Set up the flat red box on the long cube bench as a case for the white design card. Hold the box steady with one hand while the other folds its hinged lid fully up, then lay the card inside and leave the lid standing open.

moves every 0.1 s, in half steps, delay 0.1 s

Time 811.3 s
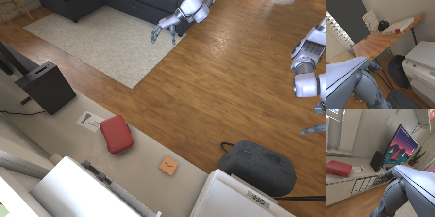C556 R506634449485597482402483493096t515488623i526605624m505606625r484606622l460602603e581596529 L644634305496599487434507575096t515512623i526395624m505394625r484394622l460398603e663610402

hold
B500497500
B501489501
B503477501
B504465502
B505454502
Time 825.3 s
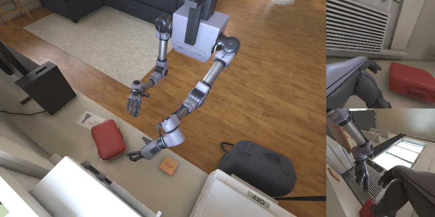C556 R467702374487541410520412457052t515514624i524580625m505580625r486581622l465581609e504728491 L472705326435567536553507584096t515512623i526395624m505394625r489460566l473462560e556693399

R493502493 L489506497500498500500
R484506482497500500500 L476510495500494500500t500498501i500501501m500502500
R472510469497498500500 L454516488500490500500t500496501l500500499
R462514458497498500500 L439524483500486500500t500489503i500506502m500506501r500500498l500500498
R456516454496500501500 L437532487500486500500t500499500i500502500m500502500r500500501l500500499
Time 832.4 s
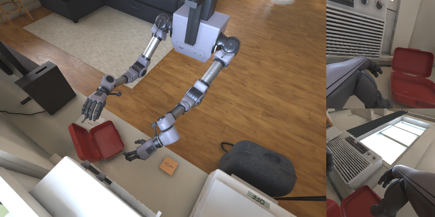C556 R419682359474553419503417445057t515511624i524582625m505583625r486583622l464583609e464708475 L471702326428566522545520587075t515498625i525408626m505408626r489460566l473463560e555699405

R445566571499512484500t500499500i500501500m500501500r500501500l500501500 L607474541507478502500i500498500
R440568568498514486500t500496500i500504500m500504500r500504500l499504500 L606474539508478500500
R442568564499514487500t500499500i500501500m500501500r500501500l500501500 L604472538510478502500t500501500i500498500
R443566559499514487500t500495500i500504500m500504500r500504500l499503500 L604472538508478503500
R448560555501512489500t500499500i500501500m500501500r500501500l500500501 L606472539507480502500t500501500m500499500
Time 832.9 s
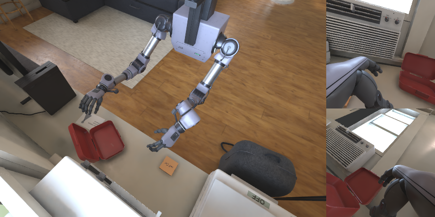C556 R403700378472556422485417446066t515507624i524587625m505587625r486587622l463588609e462714491 L502694337423563509523514596081t515501625i525405626m505406626r489460566l473463560e566715418

R462546542500510492500t500496500i500504500m500504500r500504500l500502500 L604474538508480500500
R473528527500508494500t500497500l500502499 L604472538508478500500
R488514511i500503500m500503500r500503500 L602474535508478500500
L590476532507482502500
L567482523506488500500
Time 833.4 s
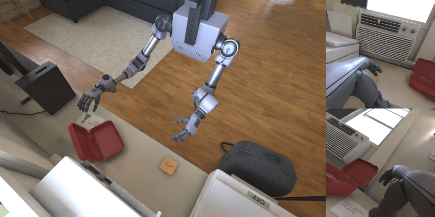C556 R398706384471557423480418447072t515504624i524590625m505590625r485590622l464587610e462715496 L526688345421562499505509600082t514502625i525405626m505405626r489460566l473463560e581723423

L543488515503492500500
L519494507
hold
hold
L500500500
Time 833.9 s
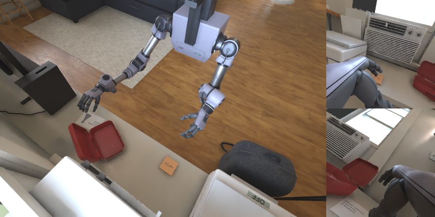C556 R398706383471557423480418447072t515503624i524590625m505590625r485591622l464587610e462715496 L531687347421561496501507600082t514502625i525405626m505405626r489460566l473463560e586724422

hold
hold
hold
R500500500 L501500499
hold
hold
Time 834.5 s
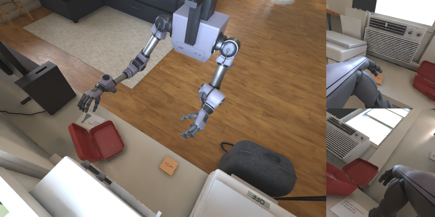C556 R398706383471557423480418447072t515503624i524590625m505590625r485591622l464587610e462715496 L532686347421562497501507600082t514502625i525405626m505405626r489460566l473463560e587724422

hold
hold
R500500500t505502501i500504500m500501500
Rt531519499i502515497m500511501r500504500l499504499
Rt553545487i503529490m500531497r498520497l499507498
Rt549568468i504537482m500544489r497531493l496520490
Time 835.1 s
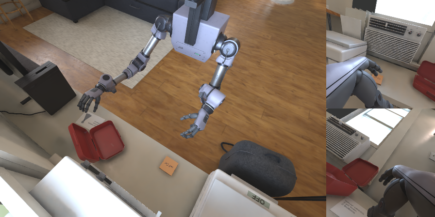C556 R398706383471557423480418447069t547522623i526606622m505604626r485598622l463590609e462715496 L532686347421562497501507600082t514502625i525405626m505405626r489460566l473463560e587724422

Rt516576455i504531481m500543482r496544479l493529480
Rt486559462i502519486m500531481r497533480l494525480
Rt480532480i501509492m500515488l497514487
Rt489509495i500501500m500503496
Rt498493506i497478517m500478514r501492506l500499500
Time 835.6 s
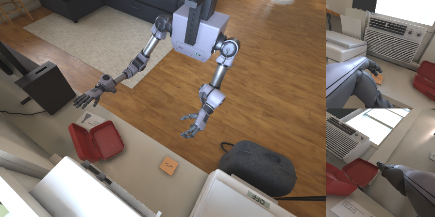C556 R398706383471557423480418447028t559602575i530639602m505651605r480643600l456621587e462715496 L532686347421562497501507600082t514502625i525405626m505405626r489460566l473463560e587724422

Rt494479512i494445527m500431519r505453521l505478514
Rt482467512i492424520m500403486r508411502l512442514
Rt469459502i494437506m500422458r507413463l516424483
Rt469456491m500464457r503449447l511444460
Rt476461482i499484497l504476463
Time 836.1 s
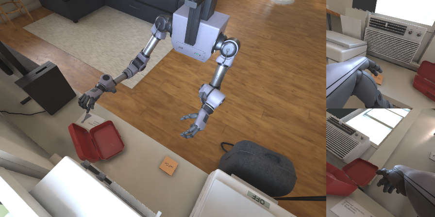C556 R398706383471557423480418447000t541578604i521560628m505545584r489541579l473541578e462715496 L532686347421562497501507600082t514502625i525405626m505405626r489460566l473463560e587724422

Rt482466477m500498493
Rt487468477i500498498m500500495r500500497l500499494
R497506497501500499500t487456483i500497498
R493516490507500496500t494456512i500503501l500501498
R487532480516500494500t495469519i501516507
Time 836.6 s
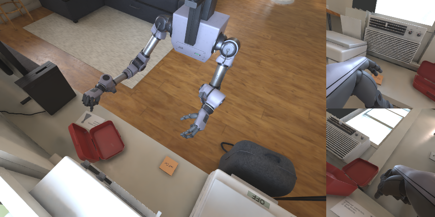C556 R398707383471559424479419445000t530575565i519534619m505544575r489540566l473537560e461715495 L532687347421562497501507600082t514502625i525405626m505405626r489460566l473463560e587724422

R479552468525500491500t496468519i501517504
R476558465526500490500t495465520i502517504
R482552471522500491500t497467519i502523507
R488540481513500494500t496466519i502525512
R495536491506500497500t495464520i503533517
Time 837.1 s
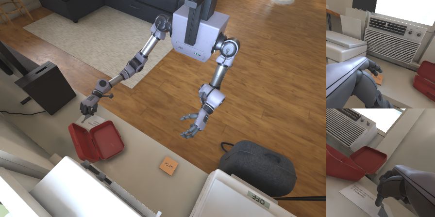C556 R393721376476574437473432431000t530575565i518517600m505544575r489540566l473538560e457709486 L532686347421562496501507600082t514502625i525405626m505405626r489460566l473463560e587724422

R497524497t495464521
Rt497465521i503539524
R501516507t496466519i503545528
R502514509501500501500t495463521i504551529
Rt496466520i504552529
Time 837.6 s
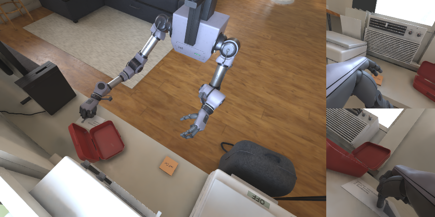C556 R393722374476574437473433431000t530575565i518515595m505544575r489540566l473538560e457708484 L532686347421562496501507600082t514502625i525405626m505405626r489460566l473463560e587724422

Rt497465521i504554529
Rt495466521i504555530
R506514516t494464520i505557530
R511514527t496466520i505559530
R518514543t495464521i505560529
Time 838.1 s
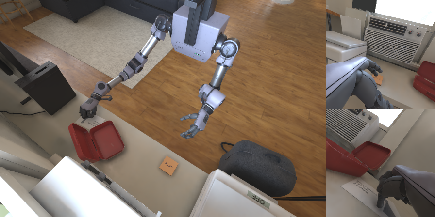C556 R393722375476574438473433431000t530575565i518516597m505544575r489540566l473538560e457709486 L531686347421561496501507600082t514502625i525405626m505405626r489460566l473463560e587724422

R528516561t495466521i505561528
R535516571t495466519i505563528
R536516570t496466519i505564527
R536516567t495463521i505565526
R536518567t496465521i506566525
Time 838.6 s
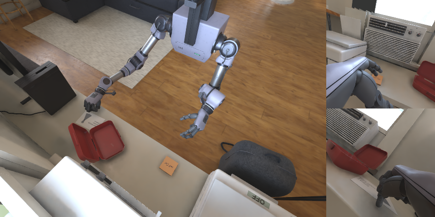C556 R398722390476574438473433431000t530575566i518517599m505544575r489540566l473538560e458715504 L531686347421561497501507600082t514502625i525405626m505405626r489460566l473463560e587724422

R535514566t495466519i506568525
R531510558t494463521
R526502547497498500500t494464520
R518478526491498502500t496465520i504548524
R515474516487498506500t495466520i503538521
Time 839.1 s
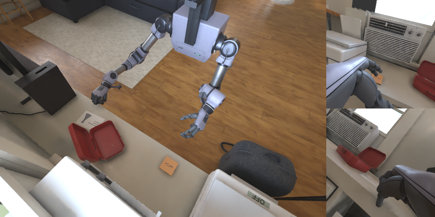C556 R405721403476573436474432432000t530575566i518517600m505544575r489540566l473538560e458715519 L532687348421562497501507600082t514502625i525405626m505405626r489460566l473463560e587724422

R517484522480498507500t495466519i503536521
R521500532475498509500t495465520i503535521
R525510540474498510500t494464520i503536523
R524512538473500511500t496466520
R518508532474500510500t495466520
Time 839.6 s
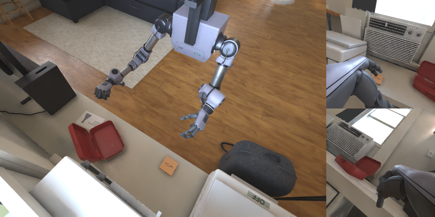C556 R410719410472556422481417447000t530575566i518516597m505544575r489540566l473538560e472722524 L532687348421562497501507600082t514502625i525405626m505405626r489460566l473463560e587724422

R513506526478502509500t494464519
R510504520483502508500t495466519
R508502512t496465520
Rt495466520
Rt494464520
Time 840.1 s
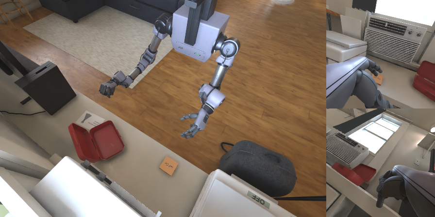C556 R412720415470545416485411458000t530575566i518516597m505544575r489540566l473538560e479725526 L532687347421562497501507600082t514502625i525405626m505405626r489460566l473463560e587724422

Rt495466520
Rt494464519
Rt497469518i502528519
Rt497469521i502533521m500500502
Rt497467536i504556528m500503517
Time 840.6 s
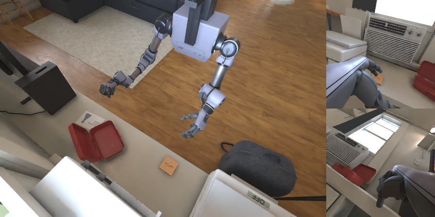C556 R412720414469545416485411458000t530575566i518515595m505544575r489540566l473538560e479725526 L532686347421562497501507600082t514502625i525405626m505405626r489460566l473463560e587724422

Rt495452556i506574531m500516538
Rt492427558i508588526m500548545
Rt488426528i506566507m500558531
Rt490453502i503529495m500537511
Rt493477495i501510498m500521500
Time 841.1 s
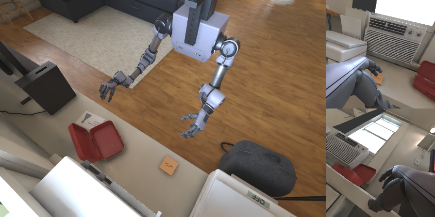C556 R412720414469545416485411458093t521494624i526605623m505598626r489540566l473538560e479725526 L532686347421562497501507600082t514502625i525405626m505405626r489460566l473463560e587724422

Rt495492498i500503500
Ri500499501m500506500
Ri500499501
Rt499501499i500499501
Rt499501500i500499501
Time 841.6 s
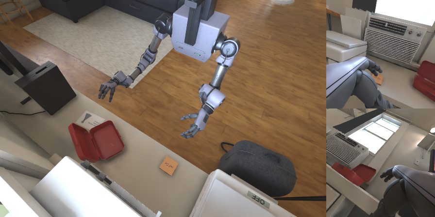C556 R412720414469545416485411458096t516486622i526608623m505607625r489540566l473538560e479725526 L532686347421562497501507600082t514502625i525405626m505405626r489460566l473463560e587724422

Rt504502501i500501500
Rt529521503i501512495m500508499r500499506l500500501
Rt554551492i503523486m500519495r500507531l500499513
Rt553578472i503529479m500533487r497547552l496523540
Rt519588455i503523480m500536480r492598528l487566536
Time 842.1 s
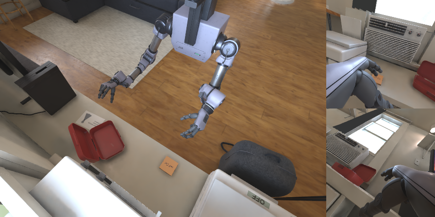C556 R412720414469545416485411458089t560519621i528625614m505621623r489541588l473536569e479725526 L532686347421562497501507600082t514502625i525405626m505405626r489460566l473463560e587724422

Rt488569461m500520487r492589502l483581509
Rm500510491r495551482l487559485
Rt491509496i500497503m500502498l495524485
Rt495495506i497476520m500479513r501494504l499504496
Rt492481512i494444530m500431518r505454517l504484511
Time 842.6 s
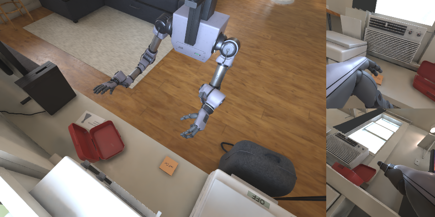C556 R412720414469545416485411458027t562598579i529635605m505645610r481636605l456620587e479725526 L532686347421562497501507600082t514502625i525405626m505405626r489460566l473463560e587724422

Rt481468510i492423522m500402484r508413496l513441513
Rt470458502i493431506m500423457r507417458l516422483
Rt469462493i496458496m500465458r503453451l512441460
Rt481477493i499484496l504477462
Rt491490496i500496499m500498493r500498492
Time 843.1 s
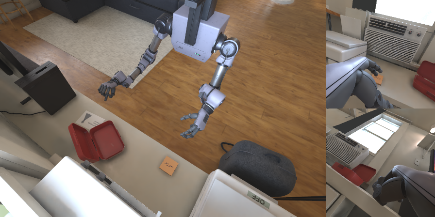C556 R412720414469545416485411458000t531551586i520546624m505544581r489540574l473538569e479725526 L532686347421562497501507600082t514502625i525405626m505405626r489460566l473463560e587724422

Rt493498497i500501500m500500495r500500494l500500495
R496498493501500499500t497498498i500499500
R488494481506500497500
R481486461513500496500
R470480440519500494500
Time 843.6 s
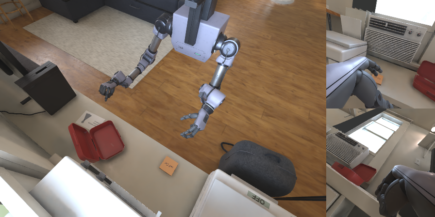C556 R410719410470549418483413454000t521544581i520547625m505544575r489540566l473537560e476724523 L532687348421562497501507600082t514502625i525405626m505405626r489460566l473463560e587724422

R461476424522502491500
R455482414523502490500
R454492410525500491500
R452504406526500490500
R454516407523500490500
